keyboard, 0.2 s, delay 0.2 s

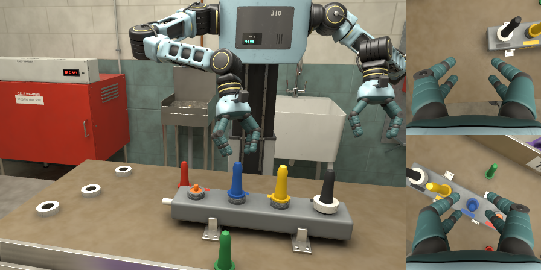R 88 271 700, 13 89 -44, -96 0 -28, 45, tips 19 -30 131, 19 31 131, -19 30 131, -19 -31 131. L 448 242 752, -7 90 -42, -95 6 29, 60, tips 19 38 131, 19 -38 131, -19 -38 131, -19 38 131. Base. Camera 493, 0 32 95, 100 0 0

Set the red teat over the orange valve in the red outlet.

R> a27 f18 w38 i2 e4 x1 L> x1
